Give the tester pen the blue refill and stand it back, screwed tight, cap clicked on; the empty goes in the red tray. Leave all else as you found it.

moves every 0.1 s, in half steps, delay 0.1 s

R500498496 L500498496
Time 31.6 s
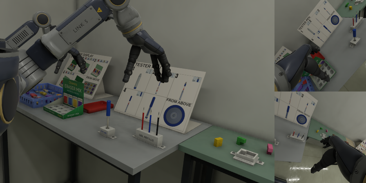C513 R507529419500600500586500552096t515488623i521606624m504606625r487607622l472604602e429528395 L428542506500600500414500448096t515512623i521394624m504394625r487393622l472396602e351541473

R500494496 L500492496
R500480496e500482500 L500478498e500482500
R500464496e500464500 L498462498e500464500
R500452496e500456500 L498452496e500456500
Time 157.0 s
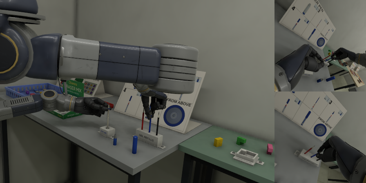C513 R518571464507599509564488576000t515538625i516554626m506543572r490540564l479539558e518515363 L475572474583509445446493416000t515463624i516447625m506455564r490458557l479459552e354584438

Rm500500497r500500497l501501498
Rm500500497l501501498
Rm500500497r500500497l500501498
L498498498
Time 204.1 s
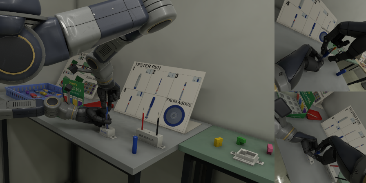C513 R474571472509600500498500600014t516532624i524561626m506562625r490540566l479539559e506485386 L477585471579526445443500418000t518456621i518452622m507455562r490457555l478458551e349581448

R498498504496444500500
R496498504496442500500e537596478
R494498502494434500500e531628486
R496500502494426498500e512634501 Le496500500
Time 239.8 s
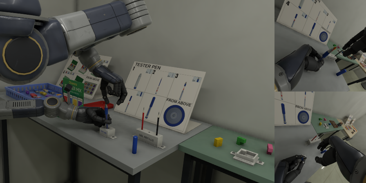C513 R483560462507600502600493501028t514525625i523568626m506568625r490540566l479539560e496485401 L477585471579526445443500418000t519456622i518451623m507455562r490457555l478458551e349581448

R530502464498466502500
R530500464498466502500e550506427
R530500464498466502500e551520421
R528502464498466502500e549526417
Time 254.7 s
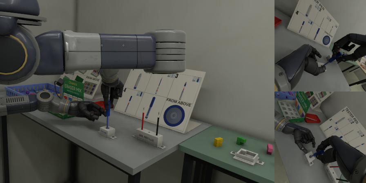C513 R475568473500600504510496599007t515535625i524555625m506559625r490543556l478542551e515508378 L467581479581525447445500417021t515478624i515427626m506457574r490460566l479461560e344581446

Rt500501500i500499500m500499500
Rt500499500i500501500m500501500
Rt500498500i500503500m501503500
Rt500497500i500504500m500504500
Rt500493500i500508500m500507500r500499502l500499501
Rt500491500i500512500m500510500r500497503l500498504
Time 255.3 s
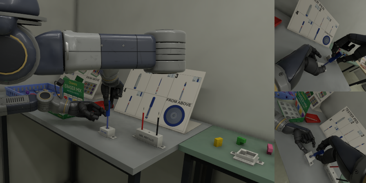C513 R475568472500600504510496599016t515531625i524560625m506564625r490543556l478542551e515508378 L467581479581525447445500417021t515478624i515427626m506457574r490460566l479461560e344581446

Rt500493499i500509500m500506500r500498506l501498506
Rr500500504l500499504
Rr500500503l500500502
Rr500500502l500500502
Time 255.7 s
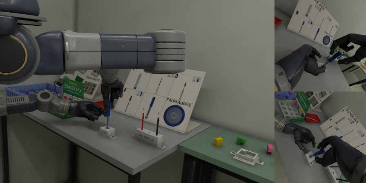C513 R475568472500600504510496599030t515524624i524569625m507570625r490541563l478540557e515508378 L467581479581525447445500417021t515478624i515427626m506457574r490460566l479461560e344581446

Rr500500502
R500486498r500500502 L490492503t500503500i500498499
R500462498r500500502l501500501 L475476510
R498446496r500500502e498472498 L459462516i500498500
R498446496l501500501e498468496 L453456519
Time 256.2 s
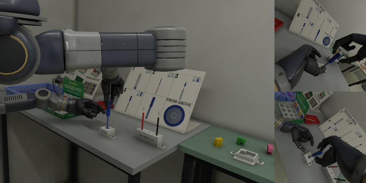C513 R476561472500600504510496599030t515524624i524569625m507570625r490541565l479540558e515504377 L463577481581526447445500417024t515480624i515425625m506457574r490460566l479461560e341580446

R501452488500502500500t500495500i499505500m500505500l500499501e499472490 L451456521
R510462469498508500500e504478474 L451456521i500501499
R519468449498514500500e507474455 L455456519
R524462430498518502500i500501500e506468440 L461462516i500501500
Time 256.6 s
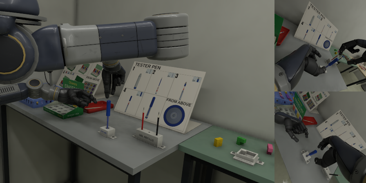C513 R478552466501600503516497599039t515520624i523574625m507574625r490541566l478539560e515498371 L452568486581526447445500417024t515481624i515426625m506457574r490460566l479461560e335577448

R527456420496522502500e508480431 L471472510
R527456418496522500500e510508433 L486486503
R524462428496520500500e511528445
R521472445496516500500e506522462
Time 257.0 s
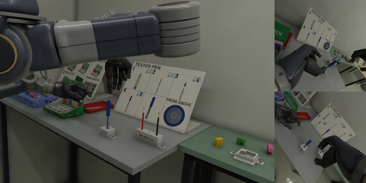C513 R483544451500600502529498596040t515519624i523574625m507575625r490541566l478539560e517496359 L448564488581526447445500417024t515481624i515426626m506457574r490460566l479461560e333576448

R514482465496510500500
R503492484
hold
hold
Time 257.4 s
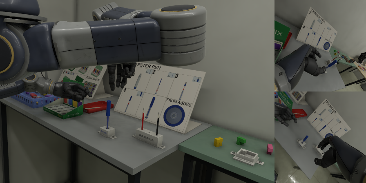C513 R485541445500600500535500594040t515519624i523574625m507575625r490541566l478539560e517499353 L449564488581525447445500417024t515481624i515426626m506457574r490460566l479461560e333576448

hold
R500498498
L498498498
hold
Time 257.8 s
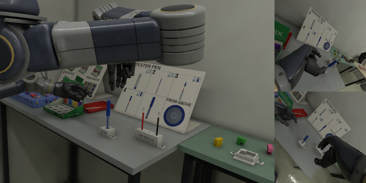C513 R485541445500600500535500594040t515519624i523574625m507575625r490541566l478539560e517499353 L449564488581525447445500417024t515481624i515426626m506457574r490460566l479461560e333576448

hold
hold
hold
hold
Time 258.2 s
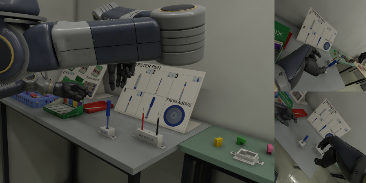C513 R485541445500600500535500594040t515519624i523574625m507575625r490541566l478539560e517499353 L449564488581525447445500417024t515481624i515426626m506457574r490460566l479461560e333576448

done
